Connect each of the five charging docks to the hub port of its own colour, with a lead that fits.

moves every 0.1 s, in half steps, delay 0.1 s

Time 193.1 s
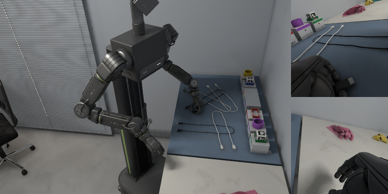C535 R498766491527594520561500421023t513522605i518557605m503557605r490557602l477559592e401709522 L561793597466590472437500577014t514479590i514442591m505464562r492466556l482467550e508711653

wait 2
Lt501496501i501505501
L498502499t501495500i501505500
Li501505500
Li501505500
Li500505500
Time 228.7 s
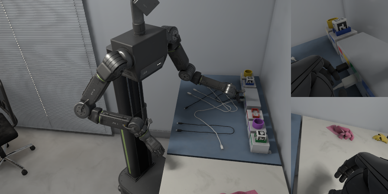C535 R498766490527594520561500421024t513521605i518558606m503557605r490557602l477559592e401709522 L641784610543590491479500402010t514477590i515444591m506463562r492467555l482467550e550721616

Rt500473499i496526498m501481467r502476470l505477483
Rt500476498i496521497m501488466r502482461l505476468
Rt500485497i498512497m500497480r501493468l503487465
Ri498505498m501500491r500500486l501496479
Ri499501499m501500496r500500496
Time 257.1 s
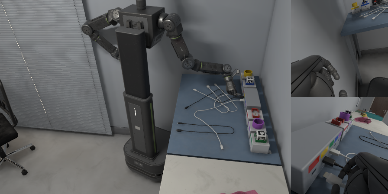C535 R640785629542590489477499403006t517525591i515550592m506538552r491537547l481535542e556723656 L447774726512594468406500467013t514479590i515442591m506463562r492467555l482467550e374676738

R499500498
hold
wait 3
R508496499498494501500
R515494499498488501500
R518494498498486501500
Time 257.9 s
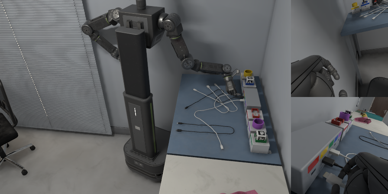C535 R640785629542590489477499403006t517525591i515550592m506538552r491537547l481535542e556723656 L447774726512594468406500467013t514479590i515442591m506463562r492467555l482467550e374676738

R518496496498486501500
hold
R506500498
hold
hold
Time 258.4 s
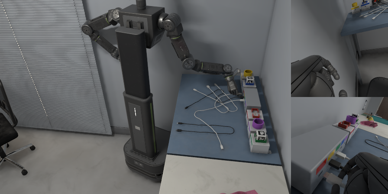C535 R643784629542590491485497401006t517525591i515550592m506538552r491537547l481535542e557723655 L447774726512594468406500467013t514479590i515442591m506463562r492467555l482467550e374676738

Rt499507497
hold
hold
hold
hold
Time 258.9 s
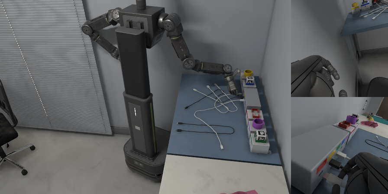C535 R643784629542590491485497401006t516525591i515550592m506538552r491537547l481535542e557723655 L447774726512594468406500467013t514479590i515442591m506463562r492467555l482467550e374676738

hold
R504500499
R506500498
R508498497
R508498497
R508498497
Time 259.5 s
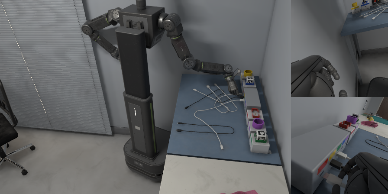C535 R644784629542590491485497401006t515525591i515550592m506538552r491537547l481535542e558722655 L447774726512594468406500467013t514479590i515442591m506463562r492467555l482467550e374676738

R508500497
R508500497
R508500497
hold
R505500496t500509496i502491495
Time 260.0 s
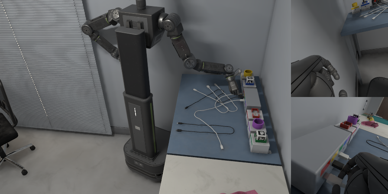C535 R645784628542590491485497401006t515525591i515550592m506538552r491537547l481535542e559722655 L447774726512594468406500467013t514479590i515442591m506463562r492467555l482467550e374676738

Rt500510496i502490495
Rt501512495i502489494
Rt501513494i503488493
Rt501515493i503487492
R501500497
R497500497
R495502498503498501500
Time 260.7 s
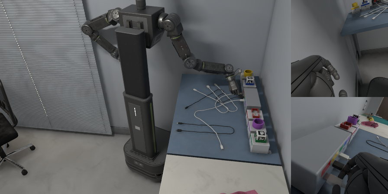C535 R646784628542590491485497401006t515525591i515549592m506538552r491537547l481535542e559722655 L447774726512594468406500467013t514479590i515442591m506463562r492467555l482467550e374676738

R494502496
hold
R501500496500500500500t501511495i502490494
R505500496t500507497i501494497
R508500497
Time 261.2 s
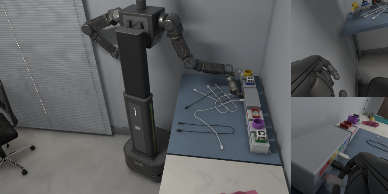C535 R645784628542590492485498401006t515525591i515549592m506538552r491537547l481535542e558722655 L447774726512594468406500467013t514479590i515442591m506463562r492467555l482467550e374676738

R509500497t501509496i502492496
Rt501510496i502491495
Rt501511495i502490494
Rt501513494i502489493
R507500495t502514493i503487492
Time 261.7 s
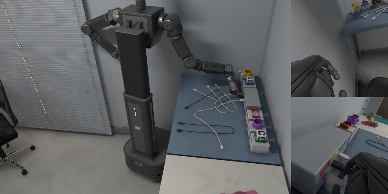C535 R645784628542590491484498401006t515525591i515549592m506538552r491537547l481535542e559722655 L447774726512594468406500467013t514479590i515442591m506463562r492467555l482467550e374676738

Rt502515493
hold
hold
hold
R505500496
R499500496
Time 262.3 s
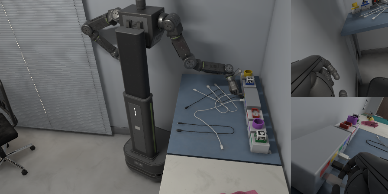C535 R645784628542590491484498401006t516525591i515549592m506538552r491537547l481535542e559722655 L447774726512594468406500467013t514479590i515442591m506463562r492467555l482467550e374676738

R491500499
R489500498
hold
R494500500t500511495i502491495
Rt499507497i501494497
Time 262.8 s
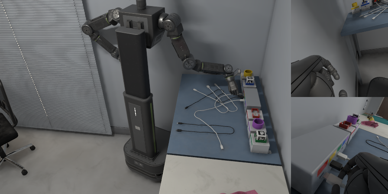C535 R644784628542590492485498401006t516525591i515549592m506538552r491537547l481535542e557722655 L448774726512594468406500467013t514479590i515442591m506463562r492467555l482467550e374676738

hold
R500500500
hold
hold
hold
R502498499500504500500
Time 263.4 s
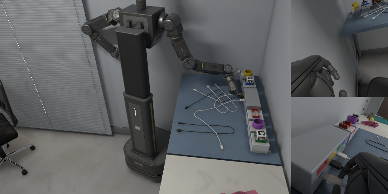C535 R644784628542590492485498401006t515525591i515550592m506538552r491537547l481535542e557722655 L447774726512594468406500467013t514479590i515442591m506463562r492467555l482467550e374676738

R504498501501508497500
R506498500501510497500
R506500500
R508500497
R508500497
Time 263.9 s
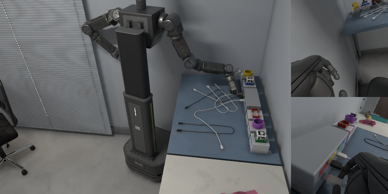C535 R645784628543590490481498402006t515525591i515550592m506538552r491537547l481535542e559722656 L447774726512594468406500467013t514479590i515442591m506463562r492467555l482467550e374676738

R508500497
R508500497t501508497i501493496
Rt502509496i502491495
Rt502510495i502490494
Rt501512494i502489493
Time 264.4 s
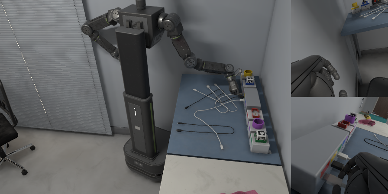C535 R646784628543590490480498402006t515525591i515550592m506538552r491537547l481535542e561721656 L447774726512594468406500467013t514479590i515442591m506463562r492467555l482467550e374676738

R505500496t502513494i503488493
Rt502515493i503487492
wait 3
Rt502517491i503485490
R507500495t502519490i504483489
R509500495t502519489
R511500494
R513500493i504483488
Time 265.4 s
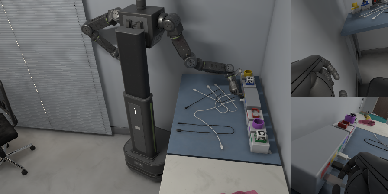C535 R646784628543590490480498402006t515525591i515549592m506538552r491537547l481535542e561721656 L447774726512594468406500467013t514479590i515442591m506463562r492467555l482467550e374676738

R514500493
R514502493
hold
hold
hold
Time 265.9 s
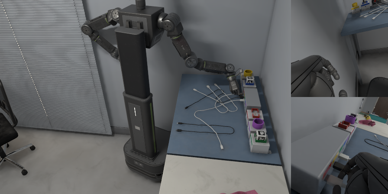C535 R647784628542590490480498402006t514525591i515549592m506538552r491537547l481535542e562720656 L447774726512594468406500467013t514479590i515442591m506463562r492467555l482467550e374676738

hold
hold
R505500496t502510495i502491495
R499500498t500499500i500499500
R497500499500500500500i500501500
Rt500498500i500502500
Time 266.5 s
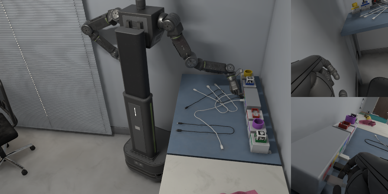C535 R647784628543590490480498402006t514525591i515549592m506538552r491537547l481535542e562721656 L447774726512594468406500467013t514479590i515442591m506463562r492467555l482467550e374676738

R494502502t500498500i500503500
R490504501502500499500t500497500i499504500
R484504504t500496500i499505500
R482506504504500499500t500498500i499505500
R484506504t500501500i499505500
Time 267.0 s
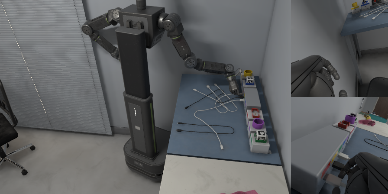C535 R645784629543590490480498402013t513520591i515554592m506538552r491537547l481535542e559722656 L447774726512594468406500467013t514479590i515442591m506463562r492467555l482467550e374676738

R489504504m500499504r500499503l500499503
R492502503t501502500i500501500m500498506
Ri500499500m500498506r501497504l501498505
Rm500500505r500499503l501500503
Rm500501504r500500503l500500503
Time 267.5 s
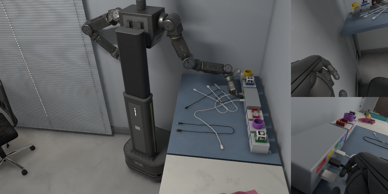C535 R643785629543590491480500402011t514522591i514556592m506535558r492534551l482533547e557722656 L447774726512594468406500467013t514479590i515442591m506463562r492467555l482467550e374676738

Rr500500503l500500501
Rr500500502l500500501
R499498498m500500501r500500502l501500501
R497498497501500502500
R497496497
R497496497r500499501l500499501
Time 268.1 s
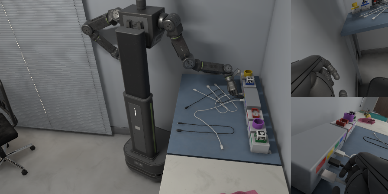C535 R643785629543590491480500402011t514523591i514556592m506536562r492534555l482533549e557722656 L447774726512594468406500467013t514479590i515442591m506463562r492467555l482467550e374676738

hold
hold
hold
Rt500503500i500497500
Rt500505500i500495500
R499500498502500499500
